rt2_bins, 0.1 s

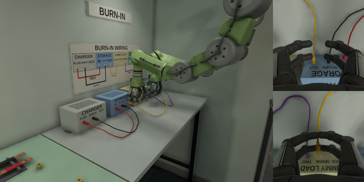R 558 -128 78, 0 -1 -100, 1 100 -1, 0, tips 18 -6 130, 18 5 130, -18 11 128, -18 -12 128. L 571 75 82, 1 0 -100, 4 100 0, 27, tips 19 22 131, 18 -22 130, -18 -22 131, -18 22 131. Base. Camera 52 879 397, 53 -81 -25, -84 -55 1

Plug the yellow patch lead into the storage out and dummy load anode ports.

0 130 143 127 128 128 128 255 128 128 128 128 128 128 128 128 128 128 128 128 123 141 130 129 129 136 199 128 128 128 128 128 128 128 128 128 128 128 128 128 128 128
